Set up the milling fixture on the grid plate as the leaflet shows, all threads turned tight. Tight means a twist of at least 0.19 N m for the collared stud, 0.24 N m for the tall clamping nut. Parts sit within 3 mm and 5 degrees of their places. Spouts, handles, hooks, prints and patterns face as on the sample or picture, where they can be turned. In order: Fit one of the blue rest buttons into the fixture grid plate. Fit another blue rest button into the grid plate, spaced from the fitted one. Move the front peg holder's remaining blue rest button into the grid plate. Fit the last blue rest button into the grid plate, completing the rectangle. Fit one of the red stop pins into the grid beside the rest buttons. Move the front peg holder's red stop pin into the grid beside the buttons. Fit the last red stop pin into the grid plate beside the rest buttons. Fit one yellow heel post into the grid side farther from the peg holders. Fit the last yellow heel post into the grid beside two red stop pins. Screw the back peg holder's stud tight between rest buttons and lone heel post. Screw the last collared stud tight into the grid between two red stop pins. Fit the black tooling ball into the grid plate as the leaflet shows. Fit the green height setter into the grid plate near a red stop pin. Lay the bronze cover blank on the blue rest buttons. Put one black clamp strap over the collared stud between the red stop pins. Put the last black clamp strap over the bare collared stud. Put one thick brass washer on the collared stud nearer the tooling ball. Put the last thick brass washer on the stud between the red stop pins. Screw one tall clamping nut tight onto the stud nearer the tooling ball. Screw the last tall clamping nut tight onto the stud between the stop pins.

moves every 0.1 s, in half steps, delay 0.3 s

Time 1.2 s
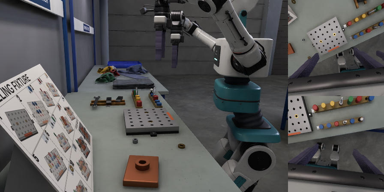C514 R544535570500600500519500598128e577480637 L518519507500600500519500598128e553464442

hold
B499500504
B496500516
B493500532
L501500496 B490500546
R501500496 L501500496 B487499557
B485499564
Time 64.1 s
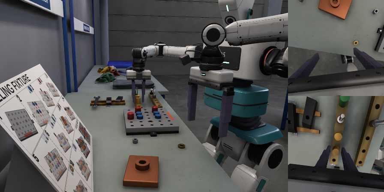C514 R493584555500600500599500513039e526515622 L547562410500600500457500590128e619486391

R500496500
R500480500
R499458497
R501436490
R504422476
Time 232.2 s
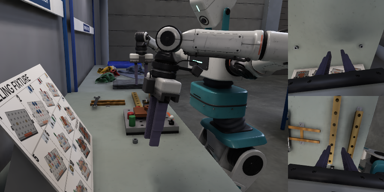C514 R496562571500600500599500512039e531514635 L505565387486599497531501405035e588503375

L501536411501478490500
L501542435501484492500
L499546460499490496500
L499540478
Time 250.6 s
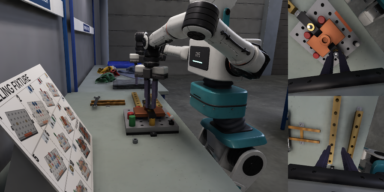C514 R496562571500600500599500512039e531513635 L508568479500600500589500455017e537486411

L499500502500548500500
L499500502500596500500
L499500502500612500500
L499500502500614500500e494520494
L500500500500614500500
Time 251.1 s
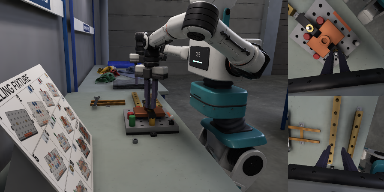C514 R496562571500600500599500512039e531513635 L508568479500600500582500442016e537487411

L500500500500614500500
L500500500500614500500e498514495
L500500500500614500500
L501500498500614500500
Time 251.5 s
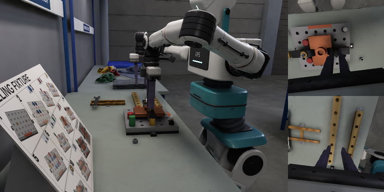C514 R496562571500600500599500512039e531513635 L508568479500600500509500400016e535492410

L501500498500614500500
L501500498500614500500
L499500497500614500500
L499500497500612500500e498510499
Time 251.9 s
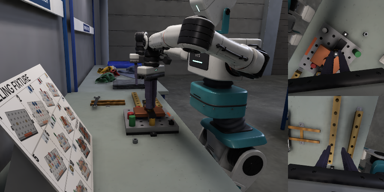C514 R496562571500600500599500512039e532513635 L508568479500600500429500429016e534496409

L499500497500612500500
L499500497500614500500
L497500497500614500500
L497500497500614500500
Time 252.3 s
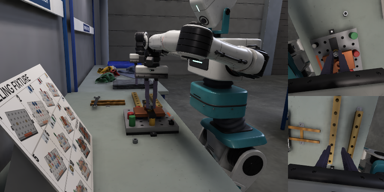C514 R496562571500600500599500512039e532513635 L508569479500600500400500509016e533500408

L496500499500612500500e498508499
L496500499500612500500
L496500499499614502500
L496500499500614500500
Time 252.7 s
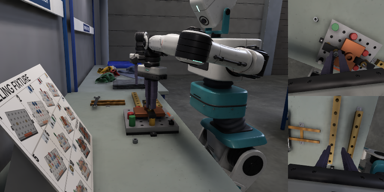C514 R496562571500600500599500512039e531513635 L508569479500600500443500582016e533504408

L496500501500614500500
L496500501499614502500e497508503
L496500501500606500510
L496500501500564500500
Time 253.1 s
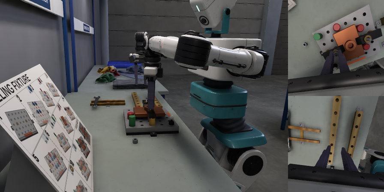C514 R496562571500600500599500512039e531513635 L508569479500600500526500597016e532507408

L497500501499522502500
hold
L499500502500492500500
R500500500 L500500500500450500500
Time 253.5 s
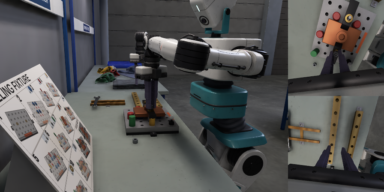C514 R496562571500600500599500512039e531513635 L508569479500600500583500556016e532509408

L500500500500408500500e503486499
L500500500500390500500
L500500500500386500500
L500500500500386500500
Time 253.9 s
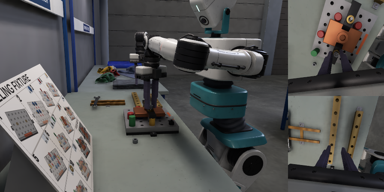C514 R496562571500600500599500512039e531513635 L508569479500600500574500567026e532508408

L500500500502386501500e504484499
L500500500502386501500
L500498500500386500500
L502500501500388500500
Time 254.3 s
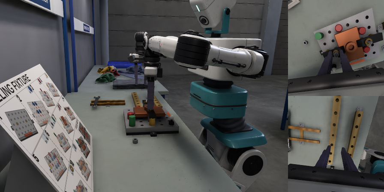C514 R496562571500600500599500512039e532513635 L508569479500600499498501600026e532506408

L500500500500388500500
L500500500500386500500e504482499
L500500500500386500500
L500500500500386500500
